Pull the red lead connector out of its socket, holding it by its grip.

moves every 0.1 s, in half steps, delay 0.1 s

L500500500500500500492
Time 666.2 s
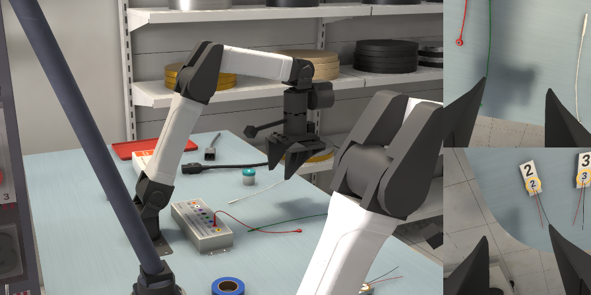C518 R594615400499600502460498592075 L536616535501600498460502591075

L489498491500502500500
L471496476500504500487
L442492453500508500500
L419484431501512499487
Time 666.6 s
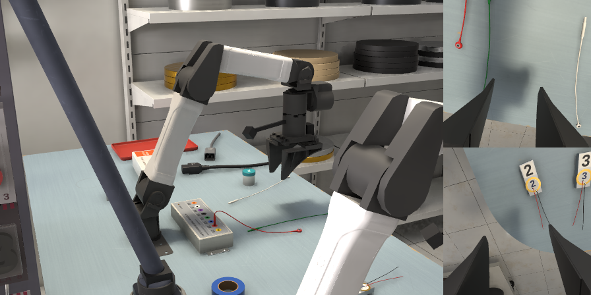C518 R594615400499600502460498591075 L534618533499600498461502592054

L410472414504516493500
L407470409506518492492
L407480409506516492500
L405498411504514493500
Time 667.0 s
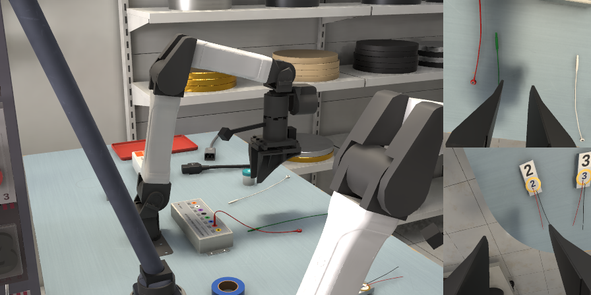C518 R594615400499600502460498591075 L520615521498600498469502595033

L406512416504512496500
L413520423504510496500
L428524436504508496500
L450524451
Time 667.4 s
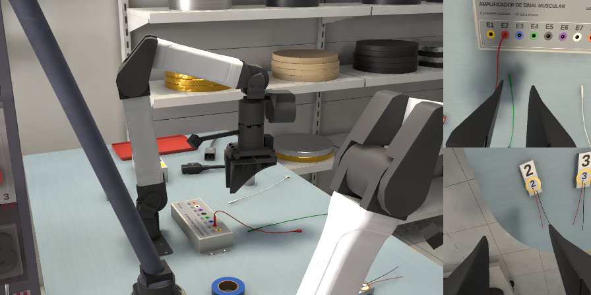C518 R594615400499600502460498591075 L504616507498600498478502598033

L471520470506500494500
hold
hold
hold
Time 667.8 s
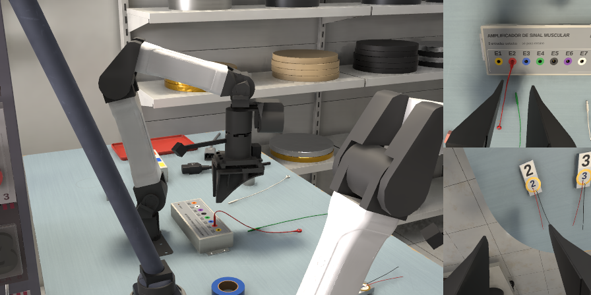C518 R594615400499600502460498591075 L499618502497600498481501598033

L504506501504498493495
L499518496
L496534490504498496493
L493556487
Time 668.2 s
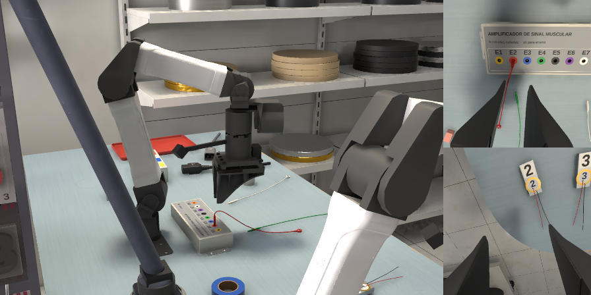C518 R594615400499600502460498591075 L499619501498600499480501598021

L496572487504498496500
L502572490
L510562493506498492500
L517542497
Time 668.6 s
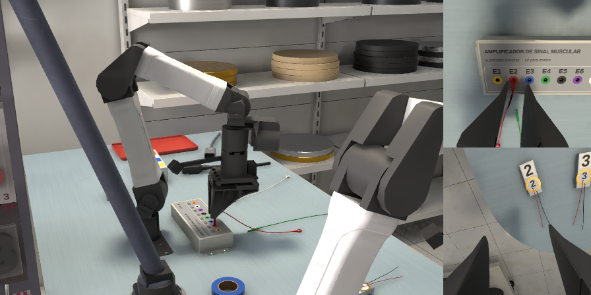C518 R594615400499600502460498591075 L495628499495600499480500598021

hold
hold
hold
L503512500504498499479
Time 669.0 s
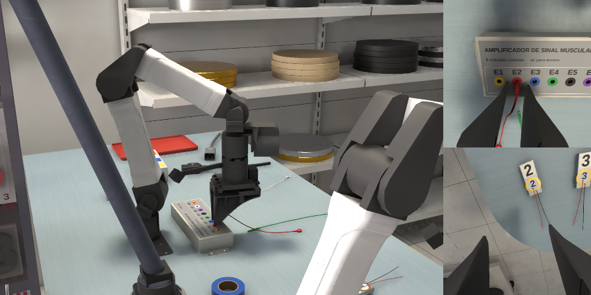C518 R594615400499600502460498591075 L498631499500600500480500598021

hold
hold
hold
L499510501
